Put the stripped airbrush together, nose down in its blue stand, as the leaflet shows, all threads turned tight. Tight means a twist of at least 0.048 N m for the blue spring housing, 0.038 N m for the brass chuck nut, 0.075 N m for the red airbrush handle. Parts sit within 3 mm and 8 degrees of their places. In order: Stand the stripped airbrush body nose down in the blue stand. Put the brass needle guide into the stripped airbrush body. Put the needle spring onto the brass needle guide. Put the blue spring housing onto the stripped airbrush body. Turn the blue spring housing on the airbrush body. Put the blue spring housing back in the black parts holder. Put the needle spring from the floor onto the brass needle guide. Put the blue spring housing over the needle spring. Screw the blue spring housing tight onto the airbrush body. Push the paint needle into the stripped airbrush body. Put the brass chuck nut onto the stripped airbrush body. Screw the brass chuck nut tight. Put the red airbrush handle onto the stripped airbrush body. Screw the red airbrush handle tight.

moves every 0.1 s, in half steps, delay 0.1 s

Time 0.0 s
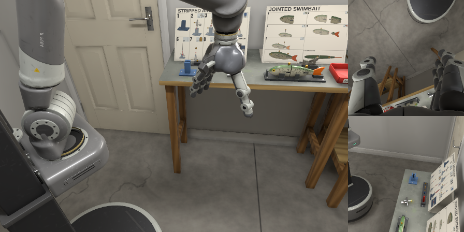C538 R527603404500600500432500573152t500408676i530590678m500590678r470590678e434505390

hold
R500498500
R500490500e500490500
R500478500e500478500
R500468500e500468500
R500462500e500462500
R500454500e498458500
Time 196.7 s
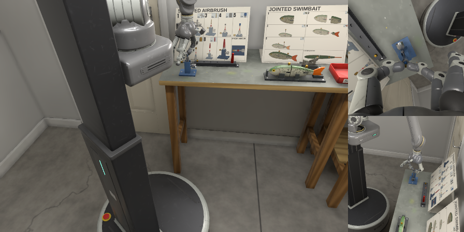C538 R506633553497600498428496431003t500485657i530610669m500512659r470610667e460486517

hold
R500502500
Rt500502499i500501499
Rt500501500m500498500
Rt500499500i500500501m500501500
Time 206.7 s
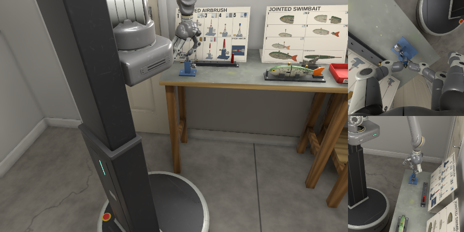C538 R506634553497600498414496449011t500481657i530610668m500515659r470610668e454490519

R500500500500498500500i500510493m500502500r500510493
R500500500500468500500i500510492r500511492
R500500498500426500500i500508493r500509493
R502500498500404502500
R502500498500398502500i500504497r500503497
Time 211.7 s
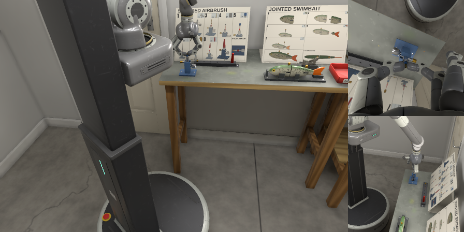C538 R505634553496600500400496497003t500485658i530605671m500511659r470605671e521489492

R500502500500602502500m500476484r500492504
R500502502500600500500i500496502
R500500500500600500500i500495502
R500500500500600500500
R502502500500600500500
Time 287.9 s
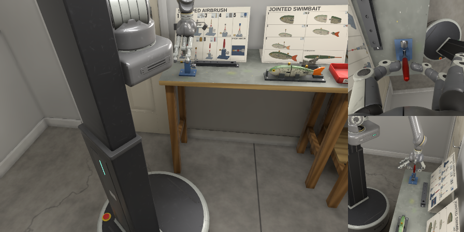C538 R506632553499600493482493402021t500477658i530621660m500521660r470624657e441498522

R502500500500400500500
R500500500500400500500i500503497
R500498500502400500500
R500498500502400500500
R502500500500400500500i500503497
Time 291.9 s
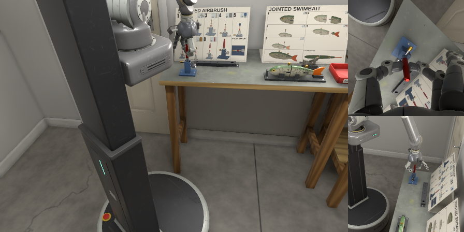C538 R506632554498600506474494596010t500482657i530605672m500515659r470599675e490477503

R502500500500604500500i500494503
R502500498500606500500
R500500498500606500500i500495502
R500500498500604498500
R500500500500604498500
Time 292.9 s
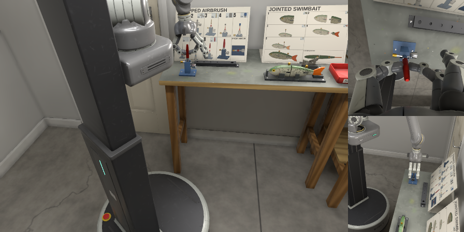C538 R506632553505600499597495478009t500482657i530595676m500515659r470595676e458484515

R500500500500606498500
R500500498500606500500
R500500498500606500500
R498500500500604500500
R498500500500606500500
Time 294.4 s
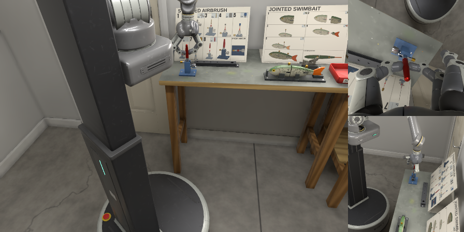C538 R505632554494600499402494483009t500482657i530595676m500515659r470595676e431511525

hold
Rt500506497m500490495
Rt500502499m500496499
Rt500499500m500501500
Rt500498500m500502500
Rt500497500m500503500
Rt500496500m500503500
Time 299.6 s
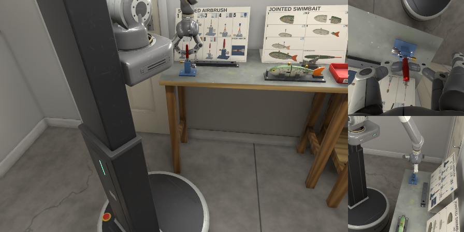C538 R505632554494600500400494500009t500482657i530615665m500514659r470613666e507482498

R500500502500604500500i500492505
R500498502500608500500i500492505e453486517
R500498500500606500500i500492505r500501499
R500500500500606500500i500492505
R502500502502606500500
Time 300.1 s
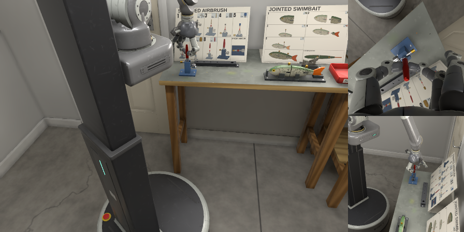C538 R505632554497600505445494584009t500482657i530602673m500514659r470605672e496478502

R502500502500606498500
R502500500500604500500
R500500500500604500500
R502500498500606498500
R502500500500604498500
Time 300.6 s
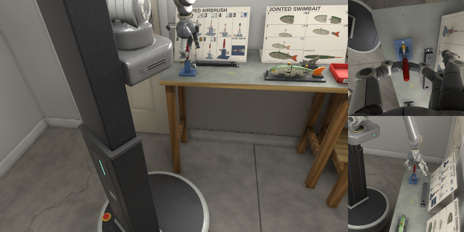C538 R506632554502600505544494590009t500482657i530598675m500514659r470603674e482477507

R500500500500604500500e432514524
R500500498500606500500
R500500498500606498500
R500500498500604498500
R500500500500604500500
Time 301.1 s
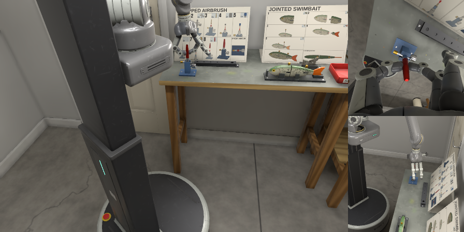C538 R506632554506600501599494509009t500482657i530598675m500514659r470603674e464481513

R500500500500606500500
R500500498498606500500
R498500498498604500500
R500500500500604498500
R500500498500606498500
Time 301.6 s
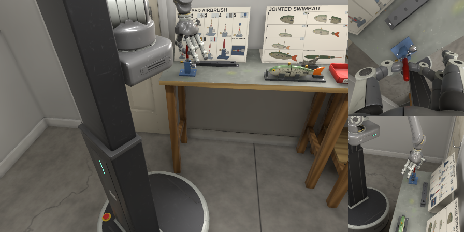C538 R506632553503600495559494420009t500482657i530598675m500514659r470603674e449490519

R498500498500606500500
R498500500500602500500
R500500500500584500500
R500500500500564500500
R500498500500556500500
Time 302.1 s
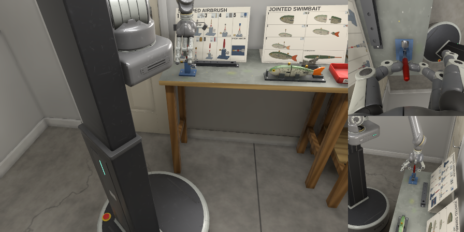C538 R506632553498600495473494404009t500482657i530598675m500514659r470603674e440499522

R500500500498556500500
R500500500498556500500
R500500500500556500500
R500500498500556500500e483524505
R500500498500552500500
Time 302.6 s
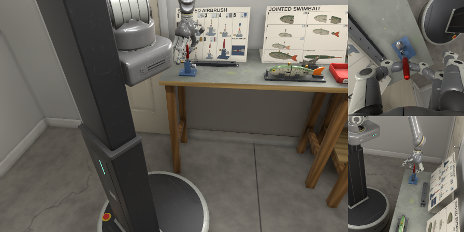C538 R505632553496600496427494432009t500482657i530598675m500514659r470603674e435505524

R500500500500532500500
R500500498
hold
hold
hold
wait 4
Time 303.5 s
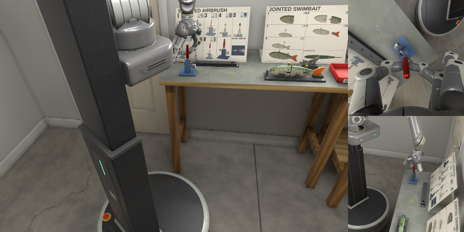C538 R505632554495600497415494447009t500482657i530598675m500514659r470603674e433508524

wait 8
R500500498500522502500t500515490m500477486
R500500498500544502500
R500500498500552500500
R501500496500550500500
R501500494500532500500
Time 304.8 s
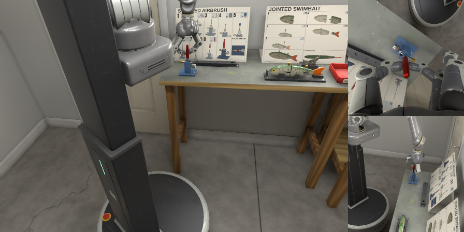C538 R505632554494600499403494475008t500482657i530598675m500513659r470603674e431510525

hold
hold
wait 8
R499500496500498500500
R498500498500494500500
hold
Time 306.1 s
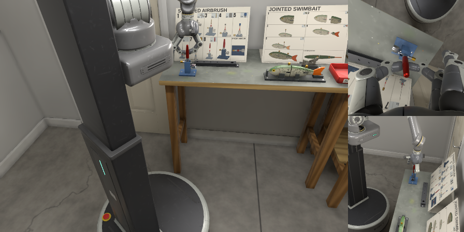C538 R505632554494600499402494483008t500482657i530598675m500513659r470603674e430512525

Rt500512493m500483490r500504497
Rt500504498m500494497r500502499
Rt500499500m500501500r500501500
Rt500498500m500502500
Rt500496500m500504500
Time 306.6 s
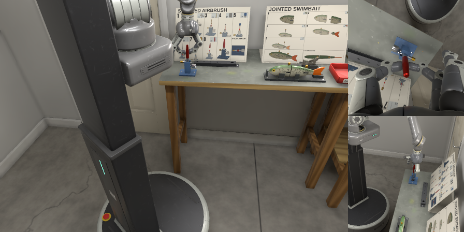C538 R505632555494600499402494481009t500481657i530598675m500514660r470602674e430511525

Rt500495500m500504500r500499500
Rt500492500i500513492m500509500r500511493
Rt500495500i500516490r500514491
R500500502i500516490r500513491
Ri500515489r500508494
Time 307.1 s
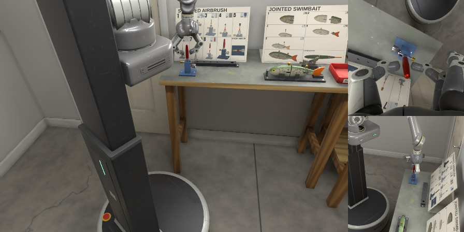C538 R505632554494600499402494481026t500474657i530610668m500523660r470613667e430511525

Ri500511491r500508494
Rt500501500r500507494
Rr500505495
Ri500502498r500505496
Rr500505496
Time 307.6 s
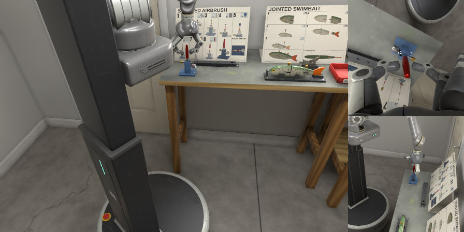C538 R505632554494600499402494481027t500474657i530624658m500524660r470620661e430511525

R500500498r500503497
R501500494r500503497
R502500490
R501500492
R501500496
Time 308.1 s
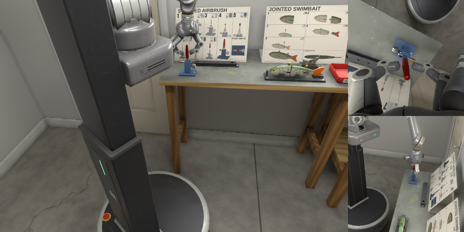C538 R505632553494600499402494481027t500474657i530625657m500524660r470624657e430511525

hold
Rt500504500m500496500
hold
Rt500504500m500496500
Rt500503500m500495500
Rt500503501
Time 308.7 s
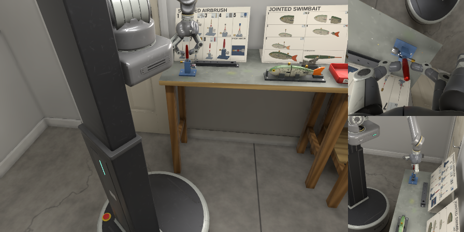C538 R505632553494600499402494481020t500477657i530625657m500520660r470625657e430511525

Rt500503500m500496500
Rt500504500m500495500
Rt500499500
Rt500500499i500499501m500499499r500499501
Rt500502498i500495504m500496497r500495504
Rt500505497i500493506m500494496r500493506
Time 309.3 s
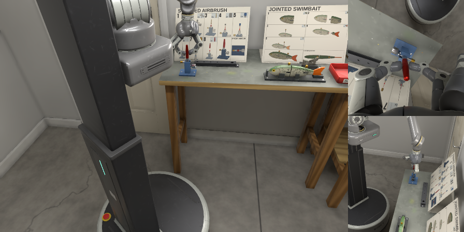C538 R505632553494600499402494481013t500479658i530624657m500515660r470624657e430511525

Ri500492506r500492506
Rt500505498i500492506m500493497r500492506
Ri500492506r500492506
R502498502i500492505r500492505
Ri500492505r500492505
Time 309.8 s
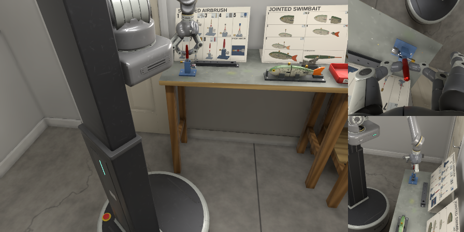C538 R505632553494600499402494481011t500481657i530612667m500515659r470612667e430511525

R502500502i500492505r500492505
Ri500492505r500492505
Ri500492505r500492505
Ri500492504r500492504
hold
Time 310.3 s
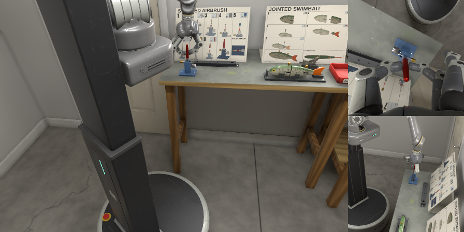C538 R505632553494600499402494481011t500481657i530600674m500515659r470600674e431511525

hold
Rt500502499i500501500m500496498r500501500
Rt500501500i500502499m500499500r500502499
Rt500498500i500502499m500501500r500502499
Rt500497500m500503500
Rt500496500m500504500
Rt500494500i500508496m500507500r500508496
Rt500496500i500516491m500506500r500516491
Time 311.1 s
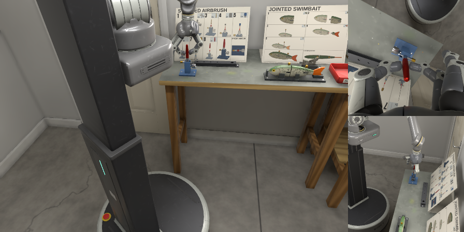C538 R505632553494600499402494481016t500478657i530598675m500518660r470598675e431511525

Ri500516490r500518489
Ri500514490r500514490
Ri500512491r500509493
Ri500509493r500505496
Rr500505496
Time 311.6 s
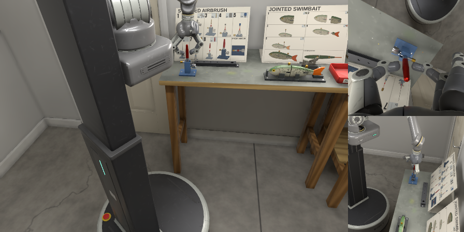C538 R505632553494600499402494481026t500474657i530619662m500524660r470618663e431511525

Ri500502498r500505496
hold
Ri500501499
R500494500t500498500i500503497m500502500r500502498
R500488500
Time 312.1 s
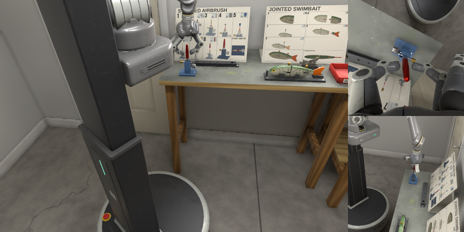C538 R505632553494600499402494481026t500474657i530622660m500524660r470623659e431511525

R500476500
R500462500r500503497
R500452498
R499446496
R498446490t500492500m500508500
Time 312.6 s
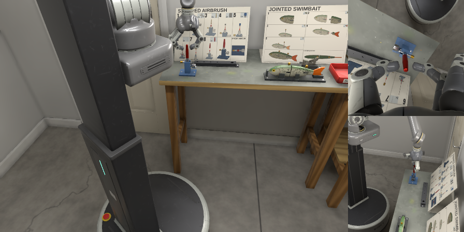C538 R505624553494600499402494481030t500472657i530622659m500526660r470622659e430506522

R495450479t500488506m500515509
R493454467t500487509
R491458456t500491508
R491462452
R493466456
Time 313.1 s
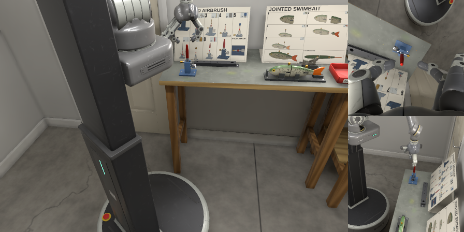C538 R504611546494600500402494481057t500459665i530622659m500540668r470622659e427495515

R494476471t500498501
R497488483t500500499
R499496494
R500498498t500501499
hold
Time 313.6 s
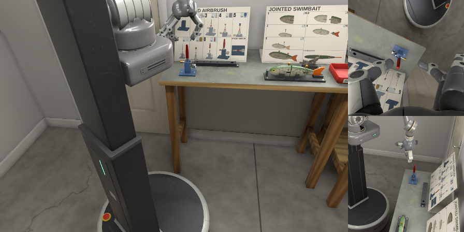C538 R502605539494600499402494481060t500457667i530622659m500541669r470622659e424489511

hold
hold
hold
hold
hold
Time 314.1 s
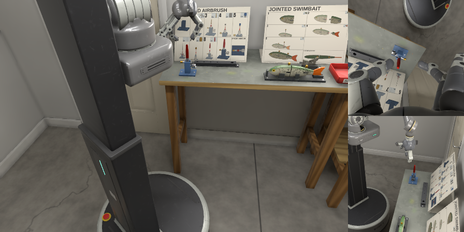C538 R503605539494600499402494481060t500457667i530622659m500541669r470622659e425489511

hold
hold
hold
hold
hold
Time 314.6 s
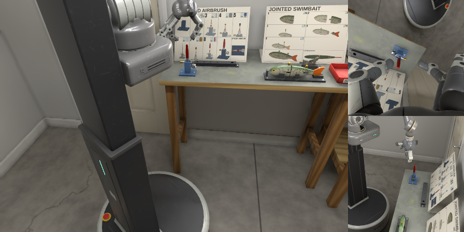C538 R503605539494600499402494481060t500458667i530622659m500541669r470622659e425489511

done
